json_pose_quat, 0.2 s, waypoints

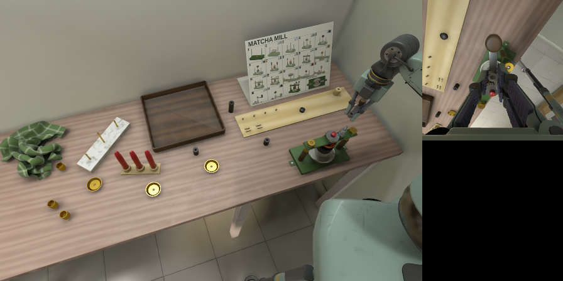R 632 -31 210, -10 6 -99, -60 -80 1, 17. Base. Camera 30 364 941, 50 8 -86, 14 -99 -1
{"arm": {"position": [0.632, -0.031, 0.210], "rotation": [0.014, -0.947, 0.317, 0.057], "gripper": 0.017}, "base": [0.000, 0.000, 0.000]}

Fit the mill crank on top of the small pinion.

{"arm": {"position": [0.619, -0.014, 0.225], "rotation": [0.019, -0.917, 0.394, 0.056], "gripper": 0.010}}
